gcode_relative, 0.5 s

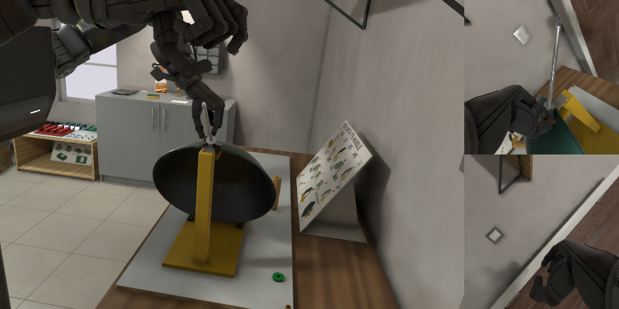R 601 -282 508, 64 0 -77, 77 0 64, 10, tips 14 23 90, 14 56 92, 5 36 62, -9 34 55, -18 33 50. L 509 99 320, 0 0 -100, -99 13 0, 1, tips 13 -29 105, 13 -49 106, 6 -36 58, -8 -34 51, -18 -33 47. Base. Camera 661 -631 538, -12 94 -33, 99 15 8

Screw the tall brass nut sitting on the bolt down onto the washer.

T1 G91 G1 X0.0 Y0.3 Z0.1
T2 G91 G1 X-0.4 Y0.7 Z0.4 A0.3 B0.0 C35.2 S4.2
T2 M100 (thumb) 0.2 2.8 0.2
T2 M100 (index) 0.0 -2.6 0.2
T2 M100 (ring) 0.0 0.1 1.0
